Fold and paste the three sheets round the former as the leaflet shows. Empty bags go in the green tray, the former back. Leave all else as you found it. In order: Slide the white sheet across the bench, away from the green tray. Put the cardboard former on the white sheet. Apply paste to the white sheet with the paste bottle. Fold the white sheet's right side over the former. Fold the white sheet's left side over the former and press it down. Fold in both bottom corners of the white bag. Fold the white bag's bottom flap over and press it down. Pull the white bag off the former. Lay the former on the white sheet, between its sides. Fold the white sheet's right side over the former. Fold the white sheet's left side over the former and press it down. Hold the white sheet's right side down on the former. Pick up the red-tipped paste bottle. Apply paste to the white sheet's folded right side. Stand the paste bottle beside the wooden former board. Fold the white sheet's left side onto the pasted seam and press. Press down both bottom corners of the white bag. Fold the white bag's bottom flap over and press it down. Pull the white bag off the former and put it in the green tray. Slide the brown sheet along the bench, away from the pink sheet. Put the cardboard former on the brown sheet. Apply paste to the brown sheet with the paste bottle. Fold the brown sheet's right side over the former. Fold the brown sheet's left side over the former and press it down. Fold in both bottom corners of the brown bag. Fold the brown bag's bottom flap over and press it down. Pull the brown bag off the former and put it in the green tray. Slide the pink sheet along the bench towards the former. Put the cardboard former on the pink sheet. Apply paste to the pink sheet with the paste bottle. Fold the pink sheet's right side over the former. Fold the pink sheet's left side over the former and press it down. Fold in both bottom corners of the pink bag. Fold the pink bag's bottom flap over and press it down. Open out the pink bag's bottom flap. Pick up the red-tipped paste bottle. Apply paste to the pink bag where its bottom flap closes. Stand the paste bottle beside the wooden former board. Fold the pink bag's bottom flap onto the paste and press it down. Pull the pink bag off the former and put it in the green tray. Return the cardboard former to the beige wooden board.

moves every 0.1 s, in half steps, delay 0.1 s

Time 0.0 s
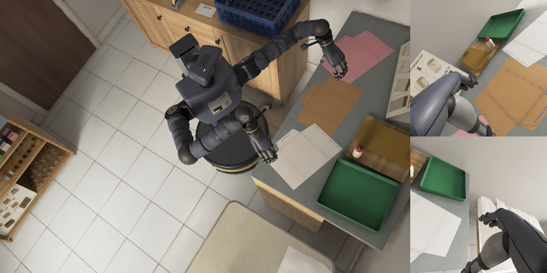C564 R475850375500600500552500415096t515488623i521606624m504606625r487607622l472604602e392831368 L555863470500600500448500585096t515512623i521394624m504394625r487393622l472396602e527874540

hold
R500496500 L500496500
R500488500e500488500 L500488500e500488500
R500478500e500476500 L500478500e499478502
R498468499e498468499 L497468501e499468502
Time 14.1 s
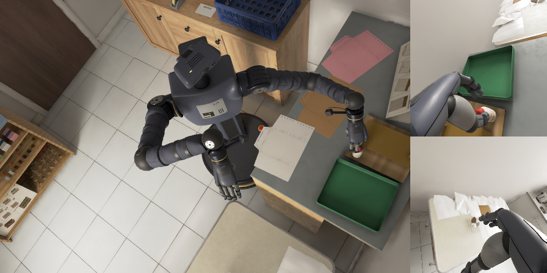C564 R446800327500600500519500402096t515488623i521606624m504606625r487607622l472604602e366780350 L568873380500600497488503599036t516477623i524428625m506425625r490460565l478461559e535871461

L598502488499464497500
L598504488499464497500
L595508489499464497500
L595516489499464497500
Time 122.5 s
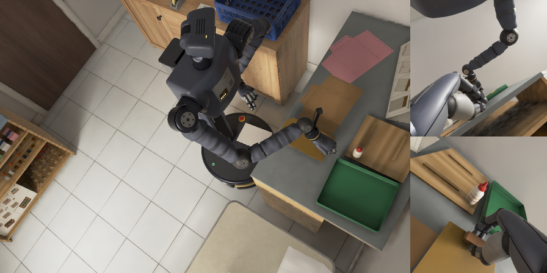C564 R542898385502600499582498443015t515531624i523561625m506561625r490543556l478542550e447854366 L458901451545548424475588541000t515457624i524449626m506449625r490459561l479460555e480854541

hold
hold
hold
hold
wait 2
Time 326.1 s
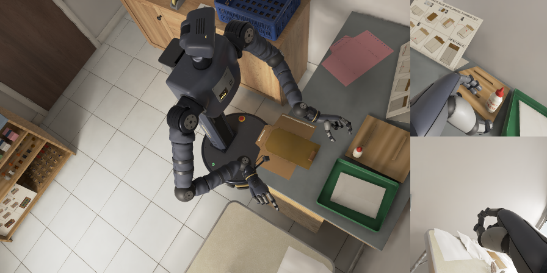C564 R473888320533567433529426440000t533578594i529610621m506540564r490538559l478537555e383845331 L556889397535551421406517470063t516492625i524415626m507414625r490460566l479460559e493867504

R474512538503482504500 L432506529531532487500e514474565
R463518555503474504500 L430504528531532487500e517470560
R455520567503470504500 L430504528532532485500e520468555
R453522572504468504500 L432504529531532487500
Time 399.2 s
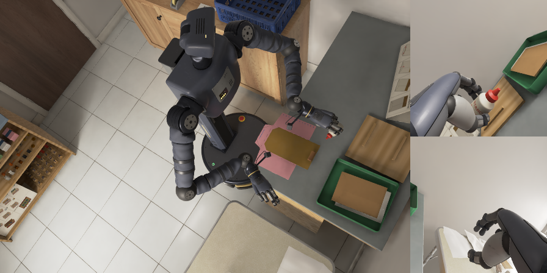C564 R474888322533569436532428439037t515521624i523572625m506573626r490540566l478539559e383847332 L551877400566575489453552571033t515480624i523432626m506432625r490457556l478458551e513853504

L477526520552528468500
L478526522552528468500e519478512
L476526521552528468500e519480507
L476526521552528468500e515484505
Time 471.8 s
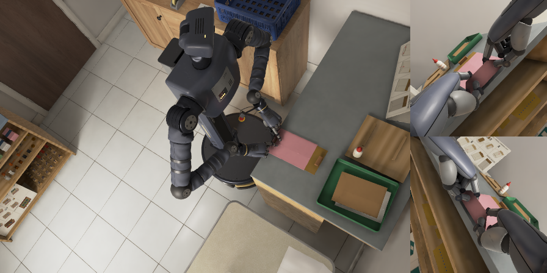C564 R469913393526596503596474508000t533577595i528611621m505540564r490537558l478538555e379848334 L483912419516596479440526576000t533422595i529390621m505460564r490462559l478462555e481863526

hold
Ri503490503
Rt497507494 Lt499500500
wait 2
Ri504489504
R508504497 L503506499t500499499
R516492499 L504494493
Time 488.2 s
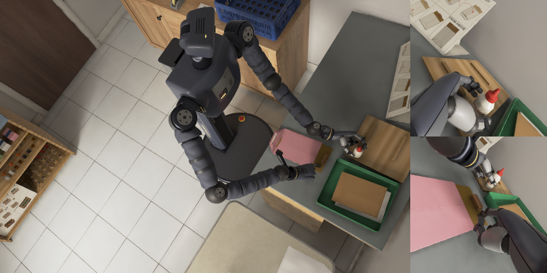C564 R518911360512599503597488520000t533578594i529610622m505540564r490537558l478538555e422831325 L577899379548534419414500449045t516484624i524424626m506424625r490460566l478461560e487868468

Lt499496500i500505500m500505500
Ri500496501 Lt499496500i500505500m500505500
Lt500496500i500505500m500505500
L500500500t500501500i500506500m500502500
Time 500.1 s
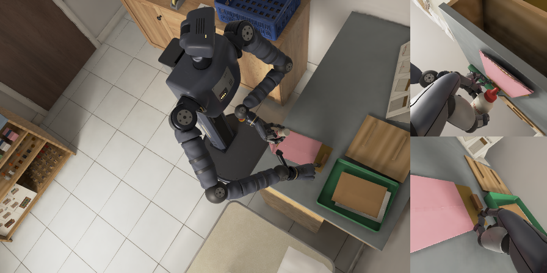C564 R518911360512599503597488520000t533578594i529610621m505540564r490537558l478538555e422831325 L492890407599514496509467594032t514479624i523432625m506432626r490457556l478458551e501864487

Ri499496501 L491530509501500498500
L493526505
L496522503
L496518498t501488498i499506498m500507497
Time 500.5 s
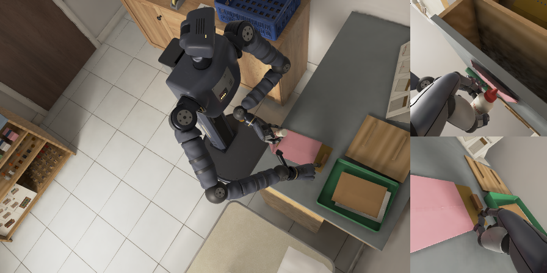C564 R518911360512599503597488520000t533578594i529610621m505540564r490537558l478538555e422831325 L490897409599512496508466594032t514479624i523432625m506432626r490457556l478458551e499866487

Ri500495502 L496514494
L494508490
L491504487
Ri500496502 L492502485
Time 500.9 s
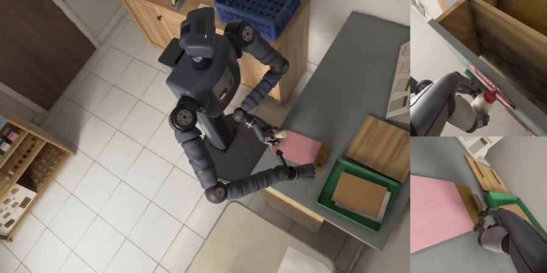C564 R518911360512599503597488520000t533578594i529610621m505540564r490537558l478538555e422831325 L489899408599513496508466594032t514480624i523433625m507432625r490457556l478458551e497866486

L493500483t502487498i500504500m499506498
L491500482
L491500482
L491500482
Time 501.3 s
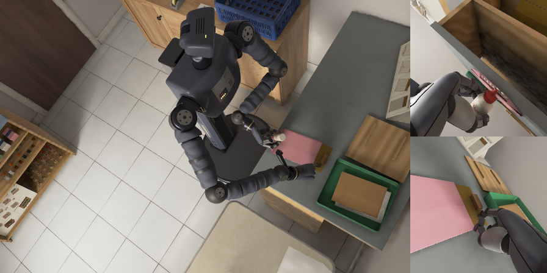C564 R518911360512599503597488520000t533578594i529610622m505540564r490537558l478538555e422831325 L487899404599513496508466594033t514480624i523433625m506432625r490457556l478458551e495867483

L490500484
L490502484
L491500482
L491500482t503487498m500506498e493500479
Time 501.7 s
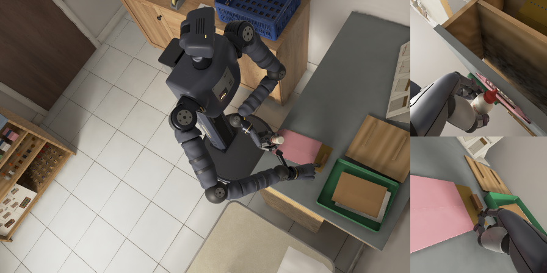C564 R518911360512599503597488520000t533578594i529610622m505540564r490537558l478538555e422831325 L484899400599513496508466594032t514480624i524433626m506432625r490457556l478458551e492869479

L493500483
L493500483
Ri499496501 L494498486
L497492492
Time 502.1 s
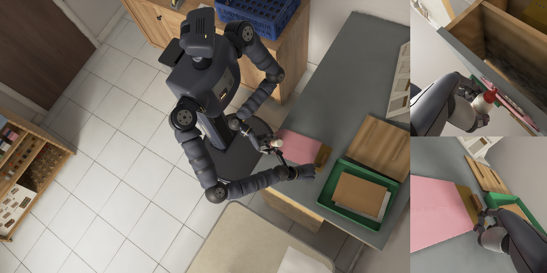C564 R518911360512599503597488520000t533578594i529610622m505540564r490537558l478538555e422831325 L482899396599513496508466594032t514480625i524433626m506432625r490457556l478458551e491869475

L502484496
L509472500499500502500
L517464502500500504500i499506498
L525458504501500507500
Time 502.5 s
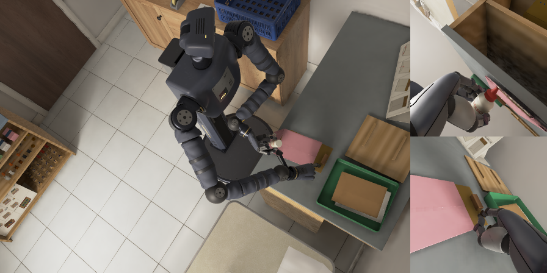C564 R518911360512599503597488520000t533578594i529610621m505540564r490537558l478538555e422831325 L483896395599513496509466594032t516479625i524432626m506432625r490457556l478458551e492868475

L533454505501500507500
L543452508501498507500e542480514
L547452508500498509500e544476515
L546456507499500506500e538478517
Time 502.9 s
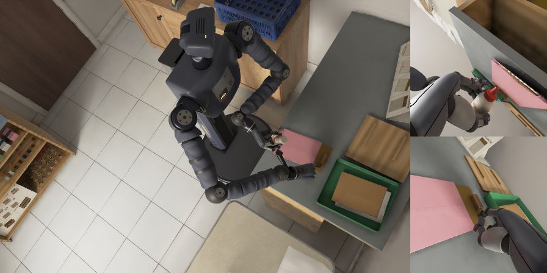C564 R518911360512599503597488520000t533578594i528610621m505540564r490537558l478538555e422831325 L490886397598519496510466594032t516480625i523432625m506432625r490457556l478458551e499865478

Ri500496502 L537466507500500504500
L521482504
Lt499487498
hold
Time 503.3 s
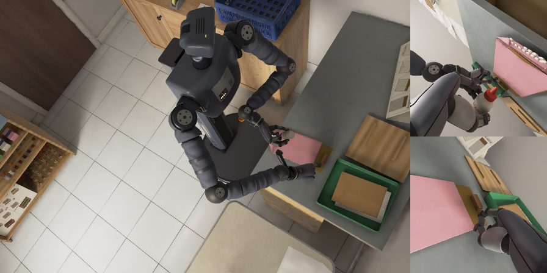C564 R518911360512599503597488520000t533578594i529610622m505540564r490537558l478538555e422831325 L497879398597523496512467594032t516480625i523432625m506432625r490457556l478458551e505861481

Ri500496501 L500500500
L497502501
L487514503500500496500
L474530503499500493500
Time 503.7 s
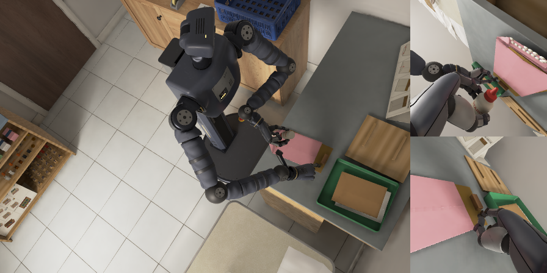C564 R518911360512599503597488520000t533578594i529610621m505540564r490537558l478538555e422831325 L497879398597522496511467594032t515479625i523432625m506432625r490457556l478458551e504862481

L464542504500500491500
L462548505500500491500
L468546506500500491500
L475542505499500493500e480510495
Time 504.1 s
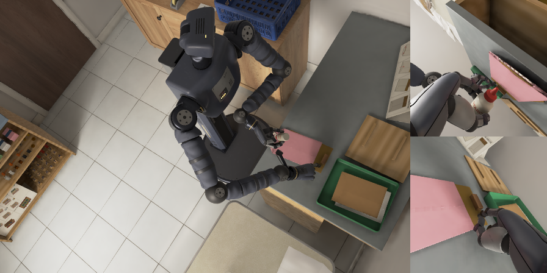C564 R518911359512599503597488520000t533578594i529610621m505540564r490537558l478538555e422831325 L489889399599516496509466594032t515479625i523432625m506432625r490457556l478458551e497866480

L484538505
L492532503501500498500
L493524501
L496520500
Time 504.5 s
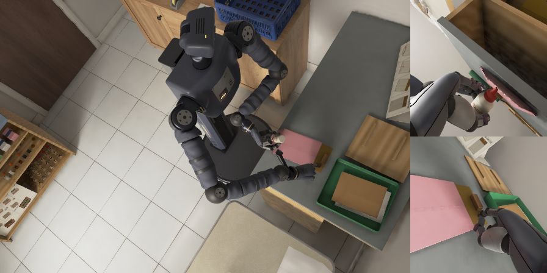C564 R518911360512599503597488520000t533578594i529610621m505540564r490537558l478538555e422831325 L486895400599513496508466594032t515479625i523432625m506432625r490457556l478458551e495867480

L496516498
L496512494
L494506490
L493502487
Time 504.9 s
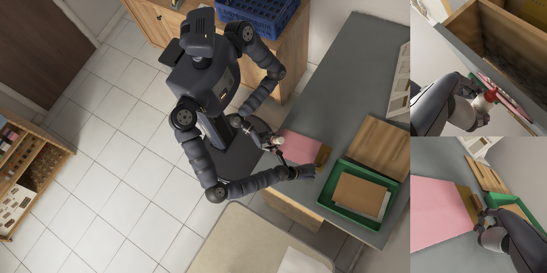C564 R518911360512599503597488520000t533578594i529610621m505540564r490537558l478538555e422831325 L485899400599512496508466594032t515480625i523433625m506432625r490457556l478458551e493868479

L492500485
L494498486
Ri499496502 L497494492
L500486496
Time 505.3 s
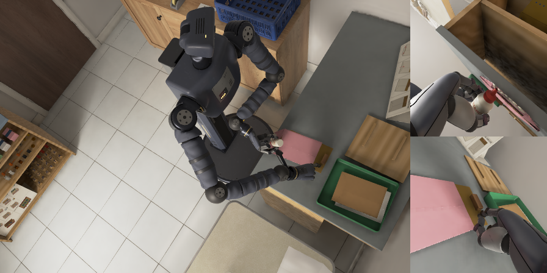C564 R518911359512599503597488520000t533578594i529610621m505540564r490537558l478538555e422831325 L483899397599513496508466594032t514480625i523433625m506432625r490457556l478458551e491868477

L507474499499500502500
Ri499496501 L513464500500500504500
Ri500497501 L523458503501500507500e530488504
L531454505501500507500e537484507
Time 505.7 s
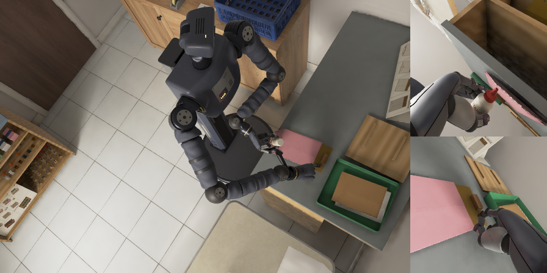C564 R518911360512599503597488520000t533578594i528610622m505540564r490537558l478538555e422831325 L485894396599514496508466594032t514480625i523433625m506432625r490457556l478458551e493868477

L540450505501500507500e538482513
L546450507500500509500e538480517
Ri499496501 L544456506499500506500e537480516
L536466505500500504500
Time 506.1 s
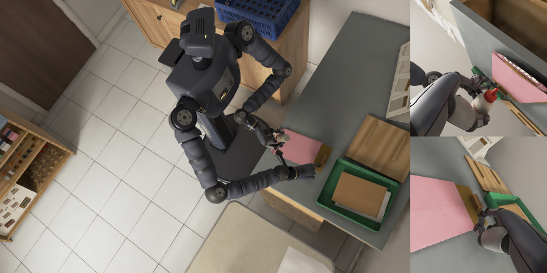C564 R518911360512599503597488520000t533578594i529610621m505540564r490537558l478538555e422831325 L493883398598521496511466594032t514480625i523433625m506432625r490457556l478458551e501864480

L519480503
L506494501
hold
Ri500496502
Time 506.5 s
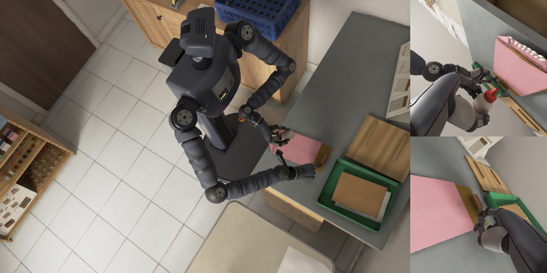C564 R518911360512599503597488520000t533578594i528610621m505540564r490537558l478538555e422831325 L498879399597523496512467594032t514480625i523433625m506432625r490457556l478458551e505861482

L501500498497498501500
L510496498484494505500
L520492496469488513500
L529490496457482519500
